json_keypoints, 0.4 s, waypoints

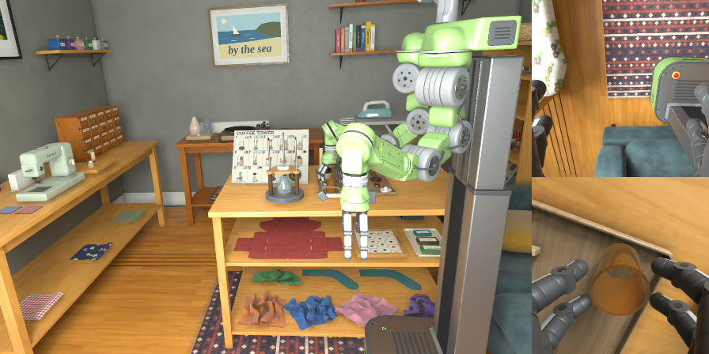R 369 -433 70, 0 0 -100, 90 44 0, 55, tips 19 -36 147, 18 35 147, -18 36 147, -18 -36 146. L 325 475 218, 1 0 -100, 0 -100 0, 126, tips 18 74 147, 18 -74 147, -18 -74 147, -18 74 147. Base. Camera 394 1386 685, 15 -94 -31, -99 -14 -5
{"right": {"points": [368.7, -433.6, 189.6, 335.4, -449.7, 69.5, 402.6, -416.7, 69.8], "thumb": [18.6, -35.5, 146.9], "index": [18.4, 35.4, 146.8], "middle": [-18.4, 35.8, 146.8], "ring": [-18.4, -35.7, 146.4]}, "left": {"points": [324.5, 475.0, 338.3, 325.3, 402.4, 218.1, 325.2, 548.5, 218.6], "thumb": [18.4, 74.0, 146.6], "index": [18.4, -74.1, 146.5], "middle": [-18.4, -74.1, 146.5], "ring": [-18.4, 74.1, 146.5]}, "base": [0.0, 0.0, 0.000]}

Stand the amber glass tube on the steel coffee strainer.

{"right": {"points": [368.8, -434.2, 190.1, 346.3, -445.1, 70.0, 392.2, -422.6, 70.2], "thumb": [18.6, -21.7, 147.0], "index": [18.4, 22.8, 146.8], "middle": [-18.4, 23.2, 146.8], "ring": [-18.4, -23.3, 146.4]}, "left": {"points": [324.6, 475.0, 338.3, 325.3, 402.4, 218.0, 325.3, 548.5, 218.6]}}
